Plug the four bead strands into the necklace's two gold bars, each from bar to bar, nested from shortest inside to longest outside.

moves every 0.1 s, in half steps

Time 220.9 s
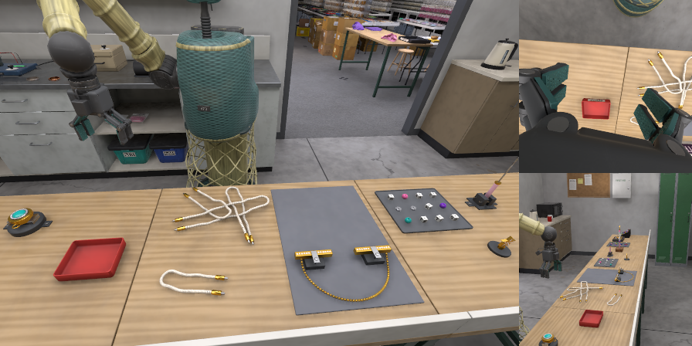C538 R389592406501600500599500487112e338483502

hold
B501500504
B505500513
B510500527
R504502495 B514501540
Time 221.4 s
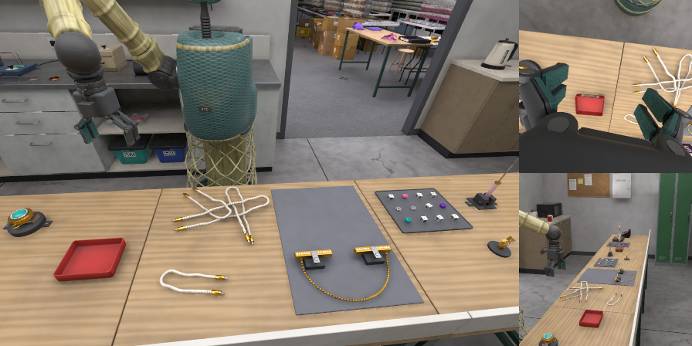C538 R398592401501600500600499493112e340483496

R505502496 B518501551
R506500499 B522501560
B525501567
B526502573
R503500500 B527502576
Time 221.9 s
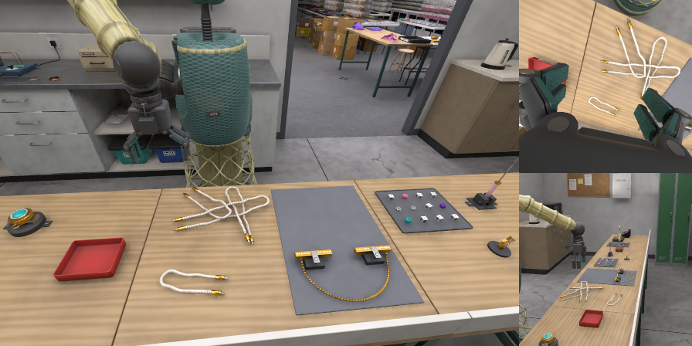C538 R442592383501600501598499517112e361483463

B527502575
B526502572
B525502567
B522501560
B518501550
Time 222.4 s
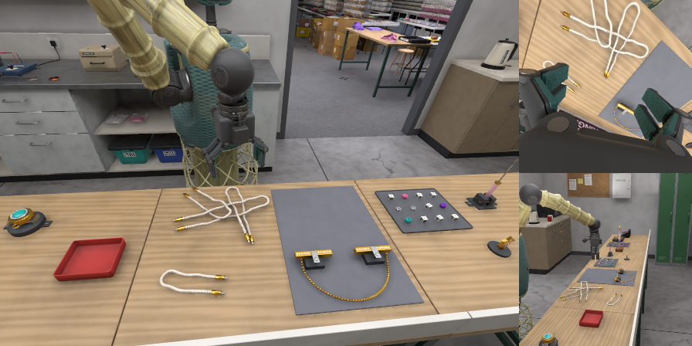C538 R489592376500600501591500541112e392483433

B514501540
R496498502 B510501527
B505500513
R494498501
hold
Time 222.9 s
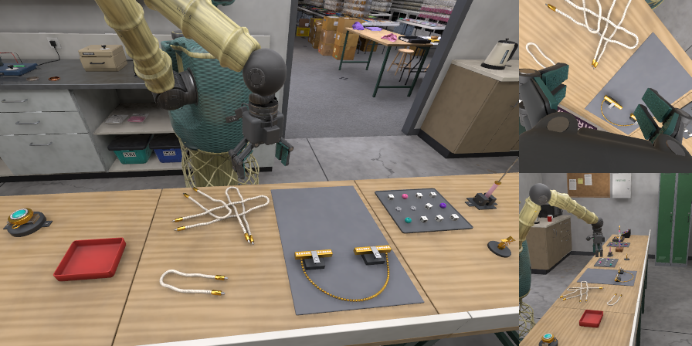C538 R501592376500600501588500547112e404483425

hold
hold
R490510510500498500500
R473522522500494500488
R455538536500490500500
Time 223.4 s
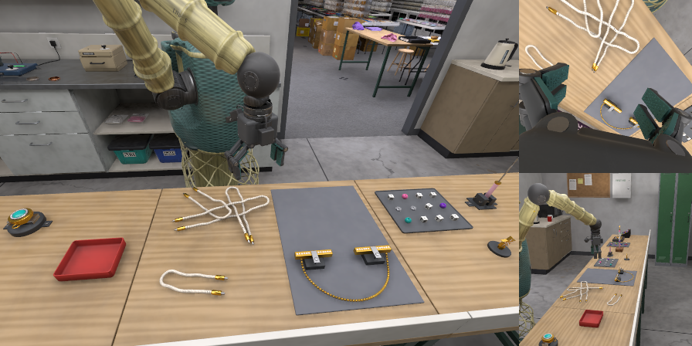C538 R497595379500600500587500550107e402483425

R442552546500488500479
R430564555498486499500e447500507
R426566561498484499490e444502505
R422568563500484500500e450502507
R423568562500484500490e457502507
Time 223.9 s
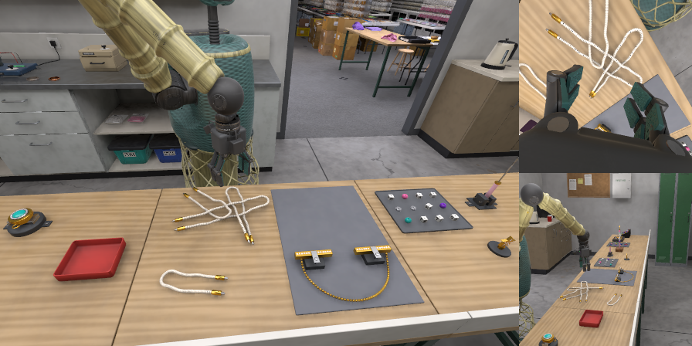C538 R477613394501600499579500561077e388482427

R426568561500484500500e461502508
R423568562500482500490e470502507
R423566562499482502500e474502508
R427566560499484502496
R434564553500488500500
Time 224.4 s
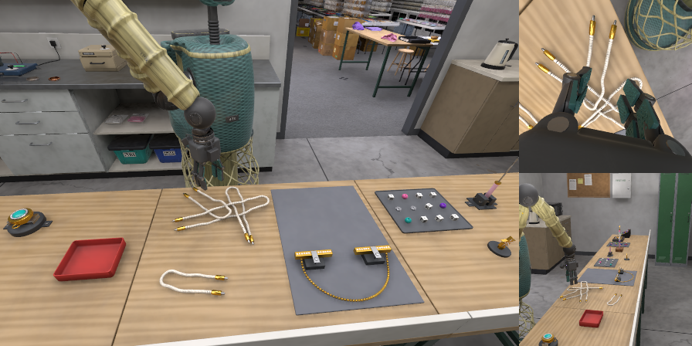C538 R457632411501600498569500573056e381483429

R446556544502492501500
R467538527502496501500
R487516510
hold
hold
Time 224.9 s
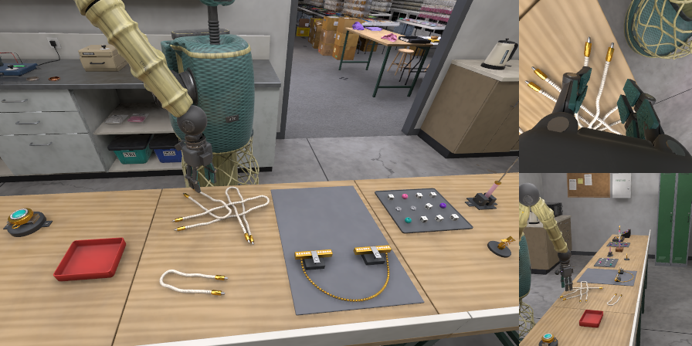C538 R451639415501600499567500575056e383482429

R495512504502498504464
R489526504504496505500e515512477
R488536503504496505500e523516470
R488540503504498505500
R494540505503498502500
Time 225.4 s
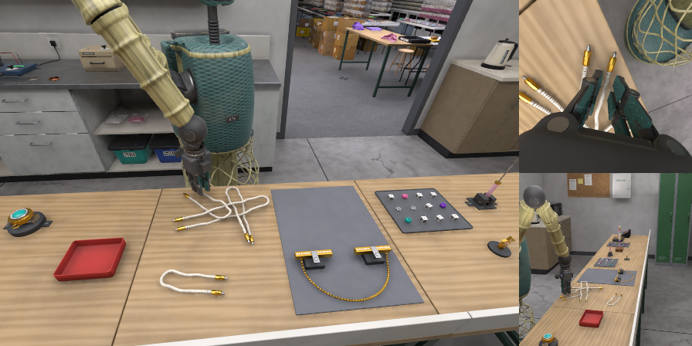C538 R448647416497600502565500576020e389485424

R499536504
R499530502
R499524502
R500512500
hold
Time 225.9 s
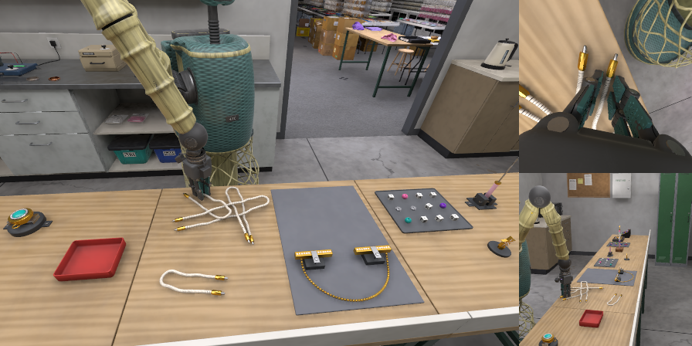C538 R448652416498600501564500576020e398486421

R500510500
hold
hold
R504504498500500500500
R506500495
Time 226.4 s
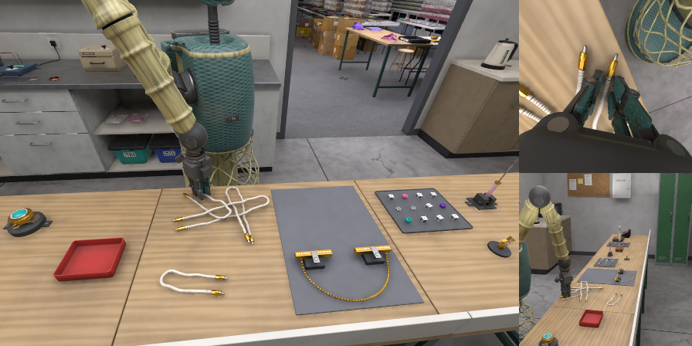C538 R448652416499600501564500577020e398486421

R508500493500500500500
R505500496
hold
hold
R501500498500500500480
hold
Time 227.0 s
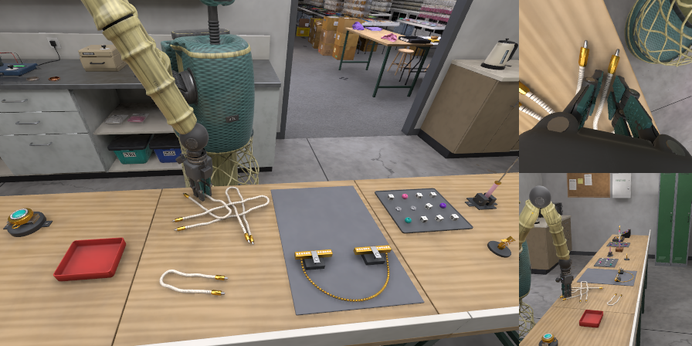C538 R449652415499600501564500576020e398486421

hold
hold
hold
hold
R489486492500492500500
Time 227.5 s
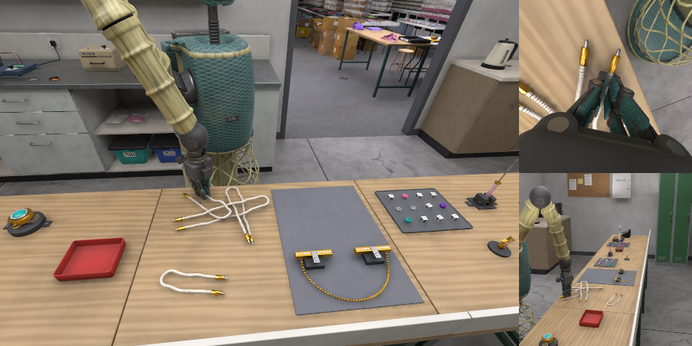C538 R449652415499600501564500576007e398486421

R476472479500482500500e408508505
R455464460498466499500e364522504
R440466444498454499500e343536508
R428468435498446499500e340546519
R423470436499446502500e349552526
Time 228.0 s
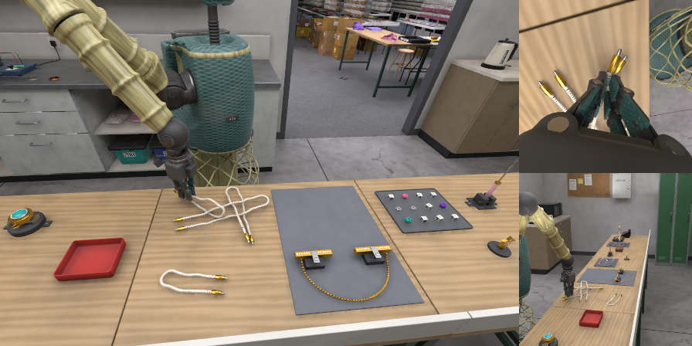C538 R436644404500600501535499594007e361494423

R418466440499450502500e363548539
R419466451499458502500e384538550
R441472468499472502500e448502546
R467482485498486503500e513462535
R482486494500490503500e572426535
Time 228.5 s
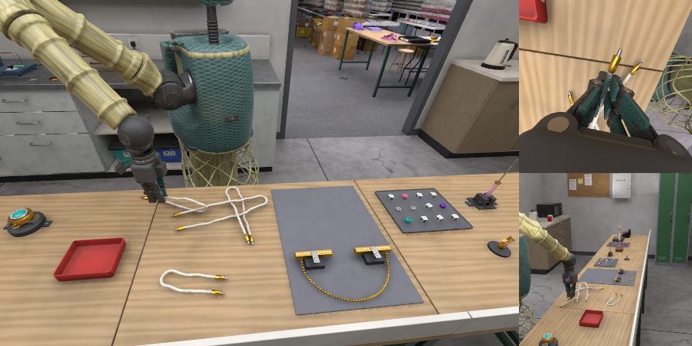C538 R418637392500600500504500600007e339498434

R484486495500492503500e608408540
R482484491499494502500e602422538
R478486489500494500500e570448531
R476490489500492500500e549464525
R479490491500492500500e544470521
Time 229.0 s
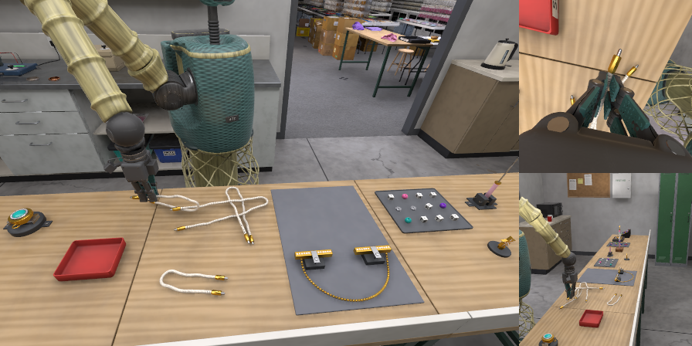C538 R413633390500600501497499600007e361481443

R476482492499492502500e562462527
R465470486499488502500e590452541
R455460480500484500500e602450548
R453454482500484500500e598458547
R461442485500486503500e613460553
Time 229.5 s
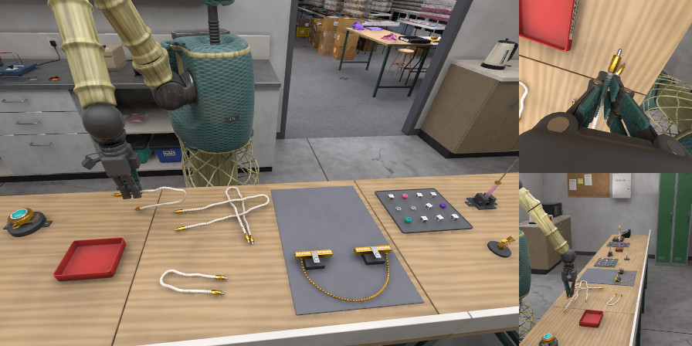C538 R403625386500600500485500599007e382470453

R469428491500490503500e628462560
R475416493502492501500e630470564
R476400495500492500500e630478567
R475390493500492500500e625486567
R476390495502494501500e606494556
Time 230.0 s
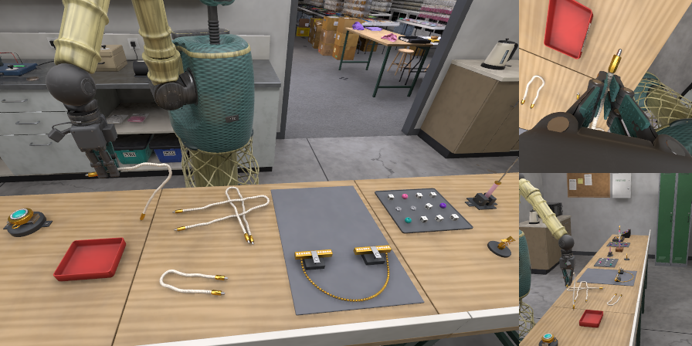C538 R396601384500600499477501597007e416462471

R481404495502494501500e582502540
R484430495e565506524
R487458497e548508509
R493480500e527506501
R500494500502498501500e510502497
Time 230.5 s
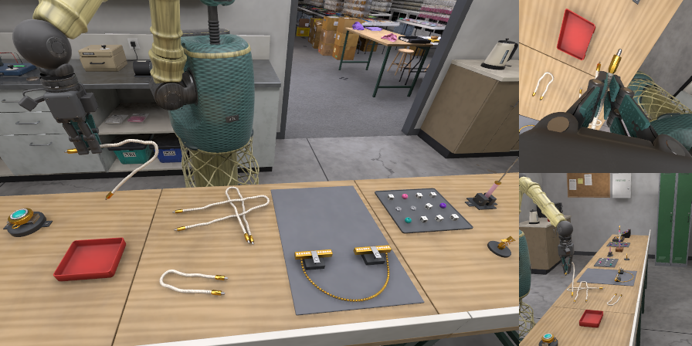C538 R392584383499600500474500597007e432463478

Re500500497
hold
hold
hold
hold
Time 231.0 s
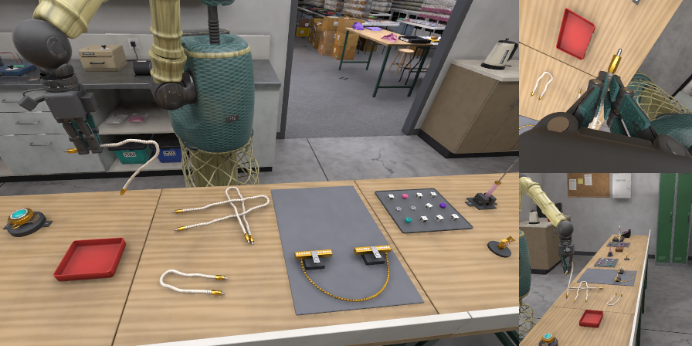C538 R392584383499600500474500596007e432463477

hold
hold
hold
hold
hold
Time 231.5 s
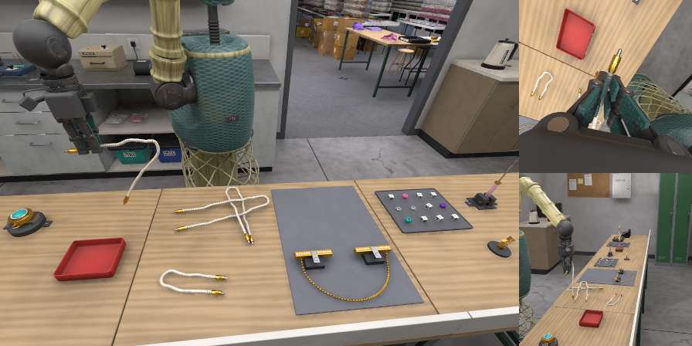C538 R392584383499600500474500596007e432463477

hold
hold
hold
hold
hold
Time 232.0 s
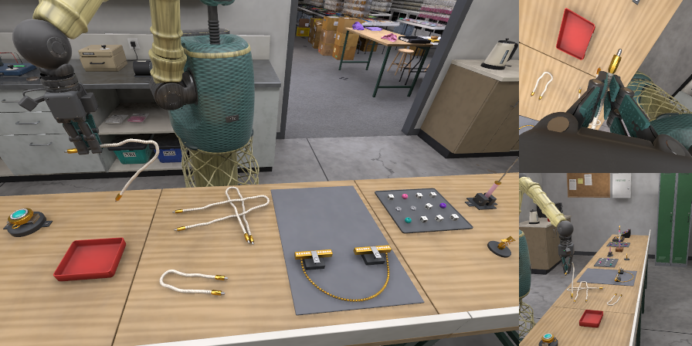C538 R392584383499600500474500596007e432463477

hold
hold
hold
hold
hold
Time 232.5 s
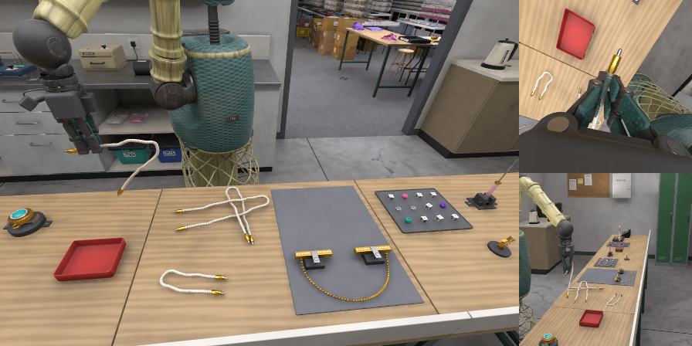C538 R392584383499600500474500596007e432463477

hold
hold
hold
hold
hold
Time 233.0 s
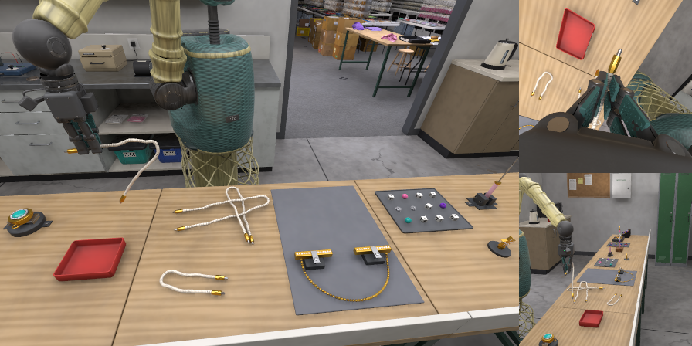C538 R392584383499600500474500596007e432463477

hold
hold
hold
hold
hold
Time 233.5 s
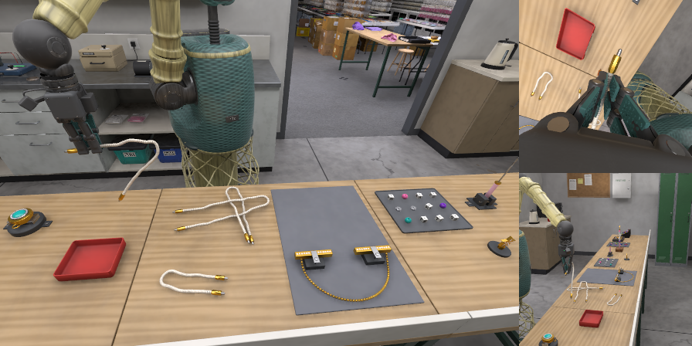C538 R392584383499600500474500596007e432463477

hold
hold
hold
hold
hold
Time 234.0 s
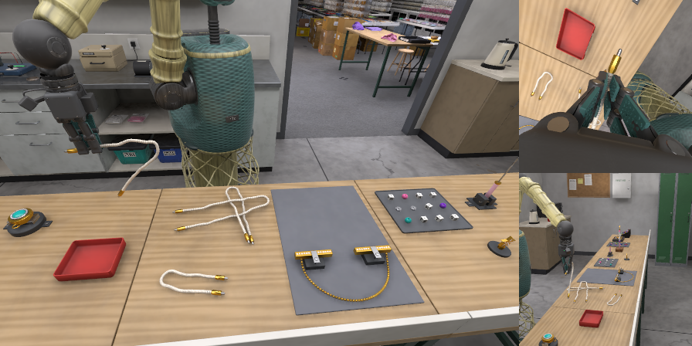C538 R392584383499600500474500596007e432463477

hold
hold
hold
hold
hold
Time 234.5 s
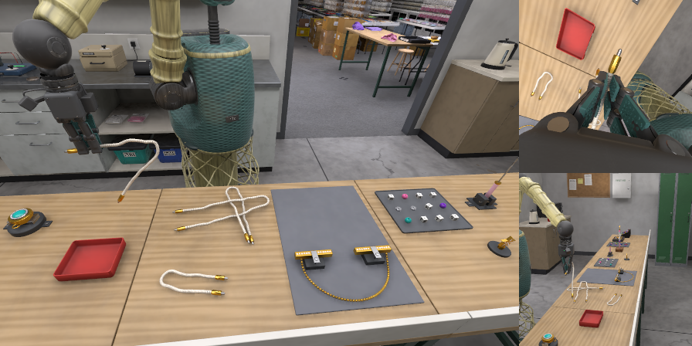C538 R392584383499600500474500596007e432463477

hold
hold
hold
hold
hold
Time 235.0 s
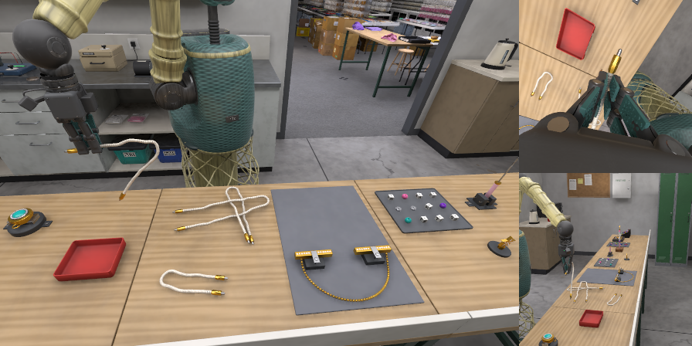C538 R392584383499600500474500596007e432463477

hold
hold
hold
hold
hold
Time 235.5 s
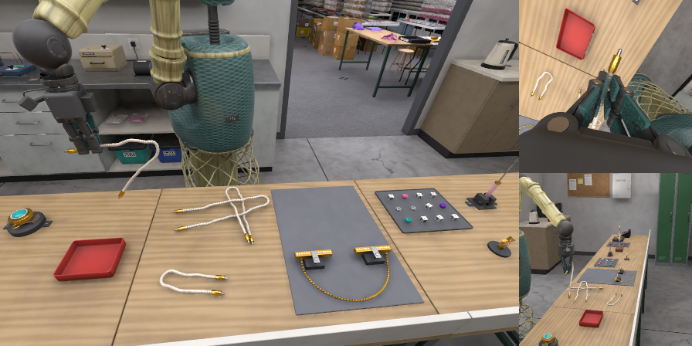C538 R392584383499600500474500596007e432463477

hold
hold
hold
hold
hold
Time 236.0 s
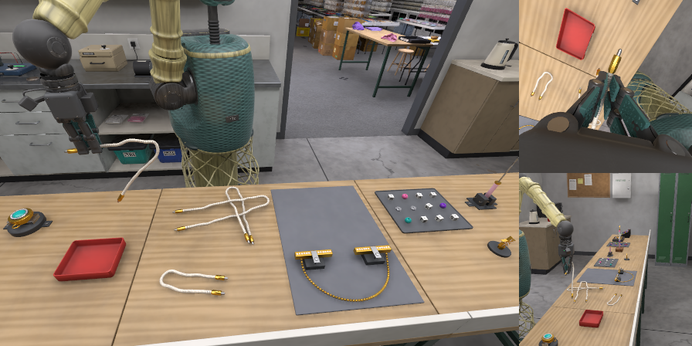C538 R392584383499600500474500596007e432463477

hold
hold
hold
hold
hold
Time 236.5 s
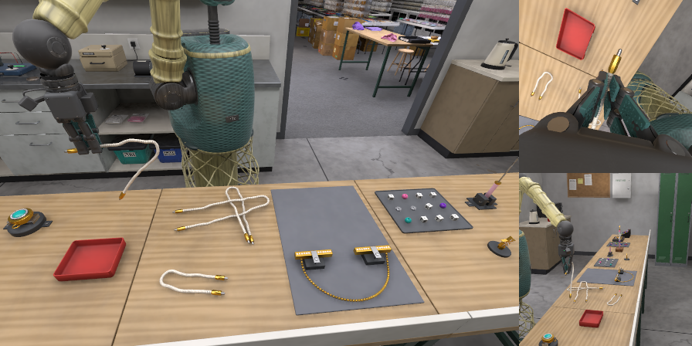C538 R392584383499600500474500596007e432463477

hold
hold
hold
hold
hold
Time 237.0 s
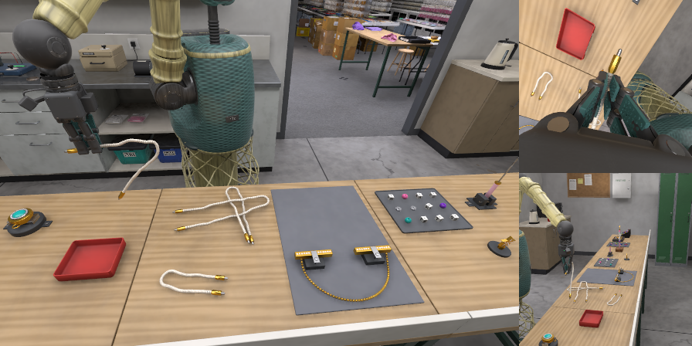C538 R392584383499600500474500596007e432463477

hold
hold
hold
hold
hold
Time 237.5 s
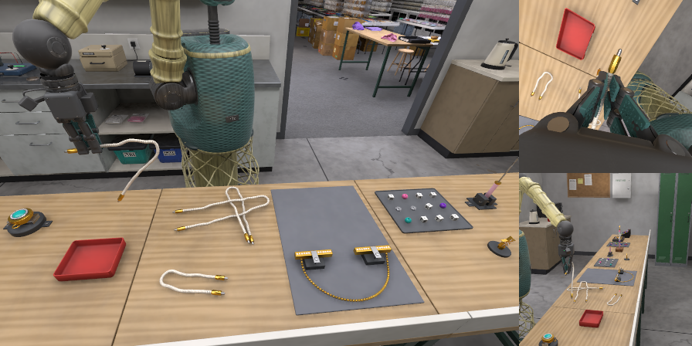C538 R392584383499600500474500596007e432463477

hold
hold
hold
hold
hold
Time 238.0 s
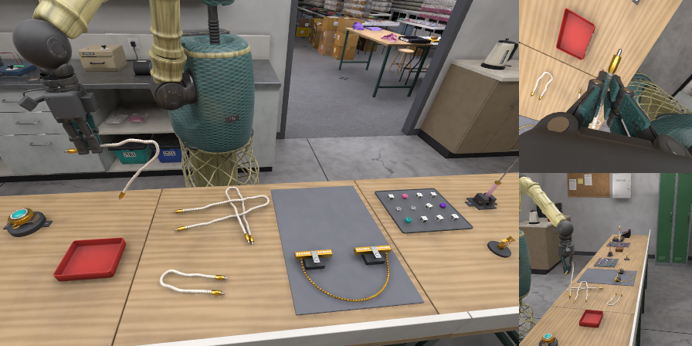C538 R392584383499600500474500596007e432463477

hold
hold
hold
hold
hold
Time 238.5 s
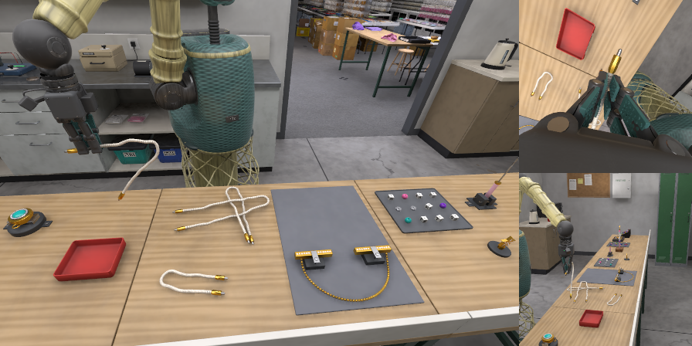C538 R392584383499600500474500596007e432463477

hold
hold
hold
hold
hold
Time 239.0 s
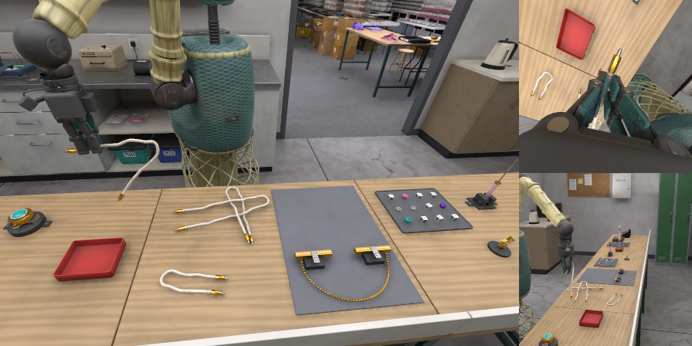C538 R392584383499600500474500596007e432463477

R509500502498498499500
R522500501498496499500
R540498500500490500500e517504508
R561498499501486498500e524504511
R585500497501480498500
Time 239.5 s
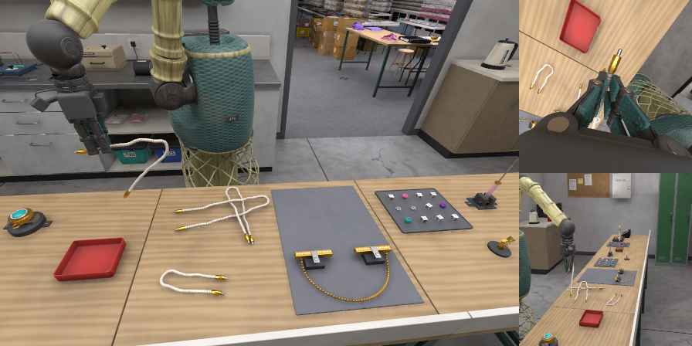C538 R400584383499600500467500594007e435464480

R602500498500476500500
R617498498500472500500e535506524
R628498500500470497500e536508522
R632500498500470497500e532508517
R631500497500470497500e529508512
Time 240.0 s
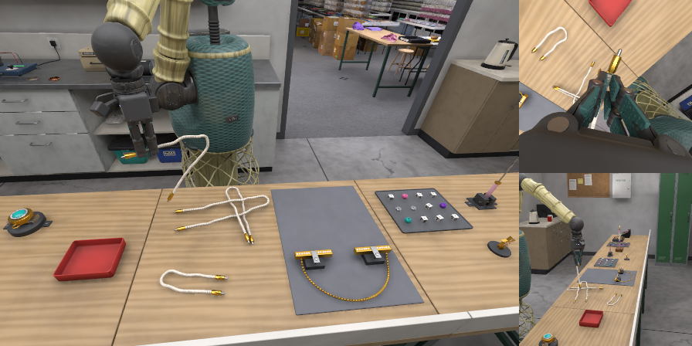C538 R432584382499600500444499583007e445466485

R631500497501468498500e527508508
R632500498501468498500e504502498
R632500498500470497500e485496486
R631500497500470497500e471492473
R631500497500468497500e481498465
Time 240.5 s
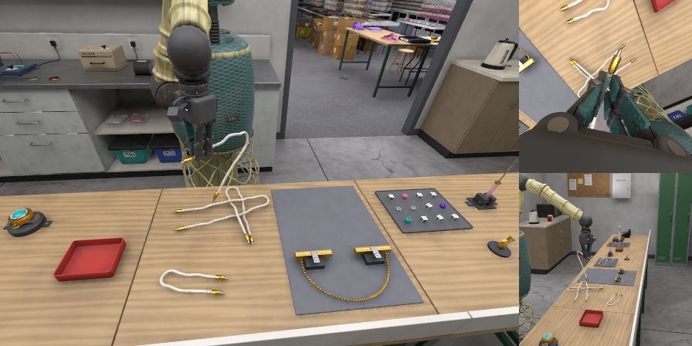C538 R467585382498600500423499564007e447466484

R634500496501468496500e484502455
R635498497500468497500e498508453
R632498498500470497500e503510447
R632500498500470497500e508516443
R634500496500468497500e526522447
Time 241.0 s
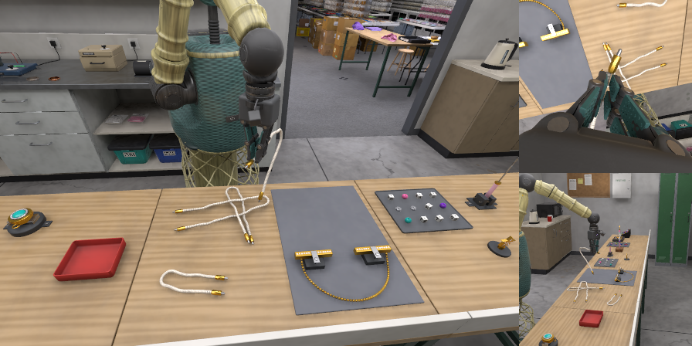C538 R503585382499600500408499539007e448469472

R634500496501468498500e523526437
R634500496501470498500e525530434
R632500495500470497500e541536446
R631504497500468497500e542540442
R620516498500470497500e537544432
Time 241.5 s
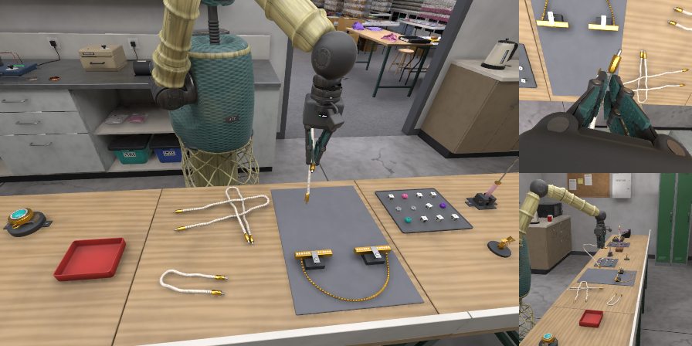C538 R538585381498600500401498510007e459478456

R599536495500474497500e540546440
R570560493500478497500e542546454
R545580497500484497500e539542462
R517598498500488497500e529536465
R494608495500492500500
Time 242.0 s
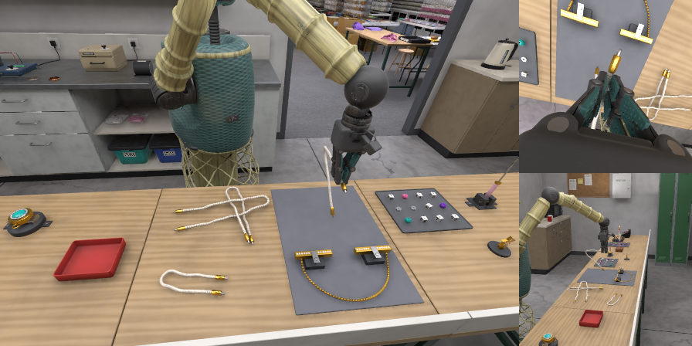C538 R555603380499600500400499492007e469490444

R475610493
R465608496
R462608497e512526471
R461606495497500498500e518528476
R459594491490498497500
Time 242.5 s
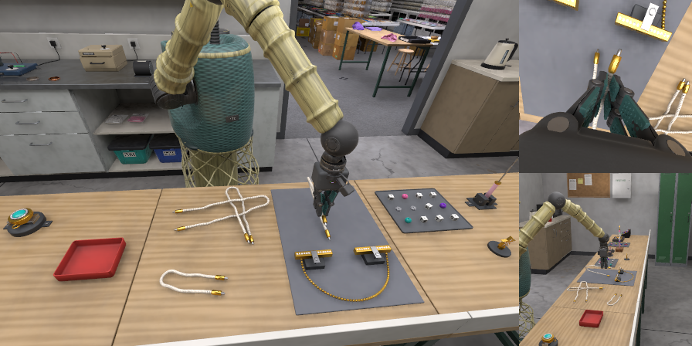C538 R546633379500600500400500491007e473498436

R455578486481496498500
R465558483483496499500
R482544481488496499500
R493526477
R499510479
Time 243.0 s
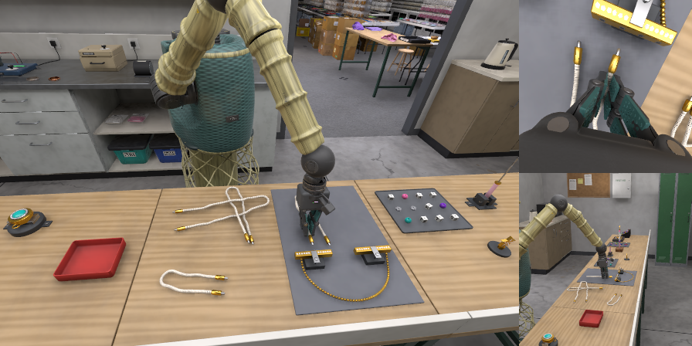C538 R539648374501599488401500488007e478502435

R500500487
hold
hold
hold
hold
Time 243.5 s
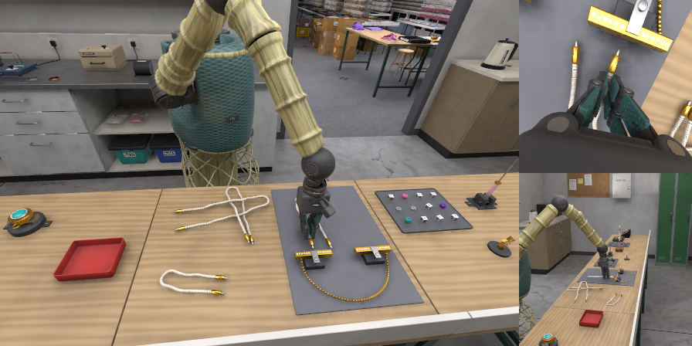C538 R539648372501599488401500488007e477502434

R512506491499500502500
R518512483497500500500
R515510487
hold
hold
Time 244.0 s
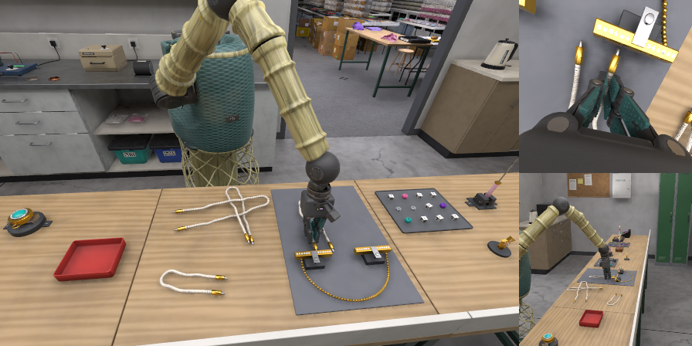C538 R542650370501599487401500488007e480505433

hold
R501500498
R501500496
R499500492
R501500486
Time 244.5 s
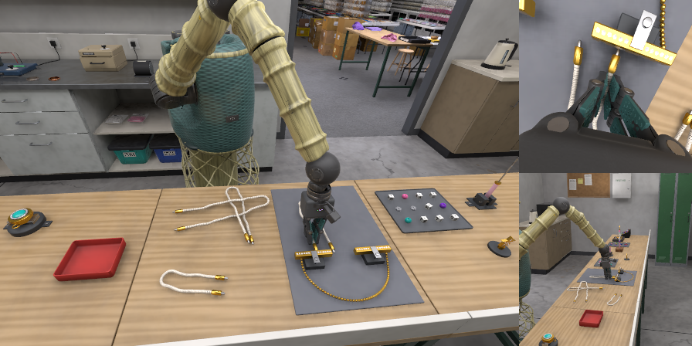C538 R542650368501599487401500488007e480506432

R502500481
R501498478
R503498470e502510494
R503498460
R504496458
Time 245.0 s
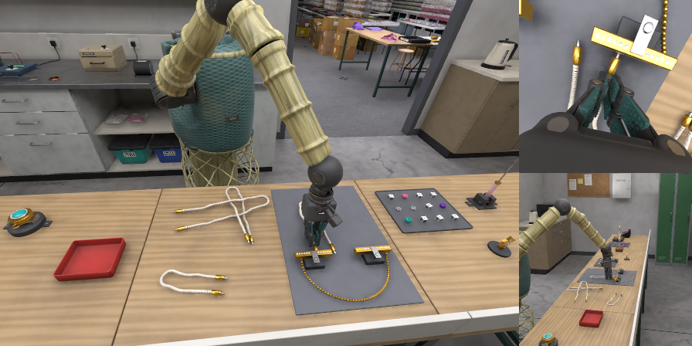C538 R542650368500600491401499487007e479508429

R502496458
R500496470
R499496482
R498496489
R500496493
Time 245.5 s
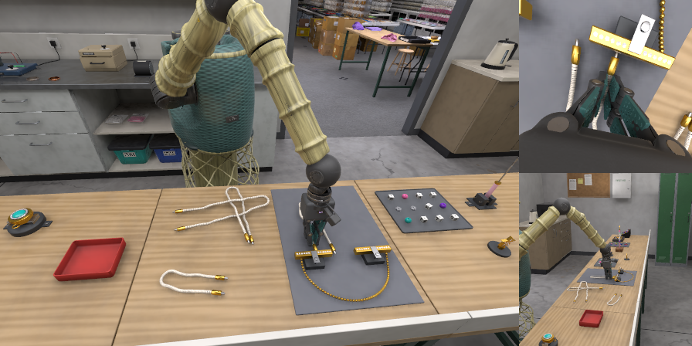C538 R541650368501599488401500487007e479507430

R502498494
R503498492
hold
hold
hold
R500500500
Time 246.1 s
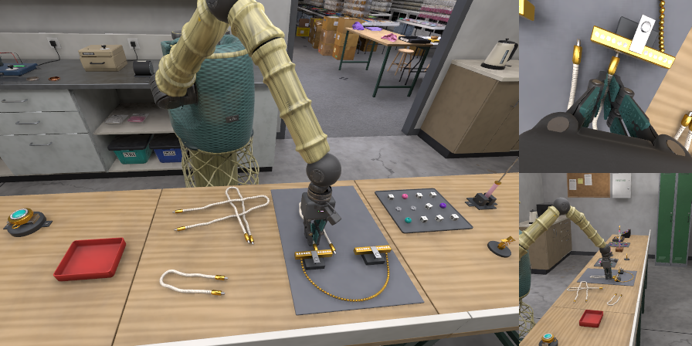C538 R542650368501599488401499488007e479506431

R500500507
R498498509
R500498510
hold
R500500503
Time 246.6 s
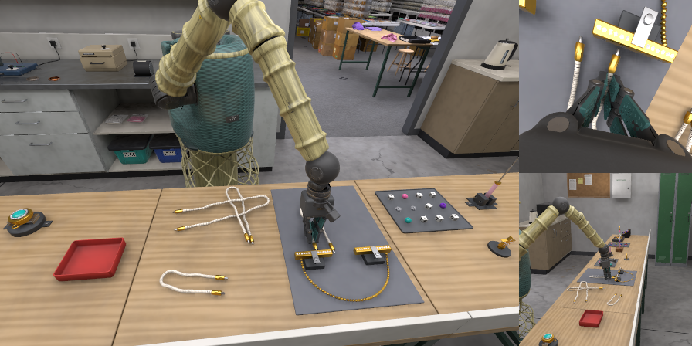C538 R542650370501599487401500488007e480505433

hold
hold
hold
R499496502500502500500
R498494503
R499496502500502500500
